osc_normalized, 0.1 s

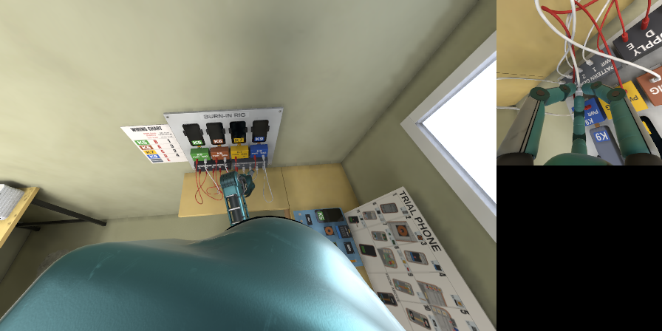R 467 183 177, 74 16 -65, 45 60 67, 13, tips 0 -14 152, 12 7 152, -14 8 152. Base. Head 22 57. Camera 94 26 909, 50 20 -84, 37 -93 0

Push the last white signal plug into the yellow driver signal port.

[0.059, 0.040, 0.039, -0.128, -0.035, 0.182, 1.00, 0.000, 0.006, -0.006, -0.006, -0.006, -0.012, 0.013, -0.006, -0.006, 0.000, 0.000, 0.000, 0.000, 0.000]
